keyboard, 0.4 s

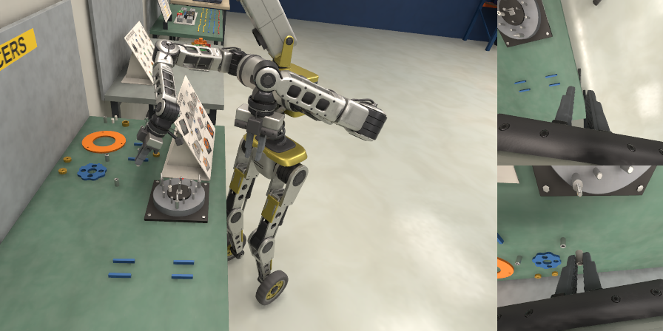R -294 680 958, -46 88 -14, 30 0 -95, 10. L 70 472 742, -2 100 -5, 93 0 -36, 18. Base. Camera 824, 7 56 82, 99 -12 0

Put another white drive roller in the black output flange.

R> d85 f8 s41 q4 x10
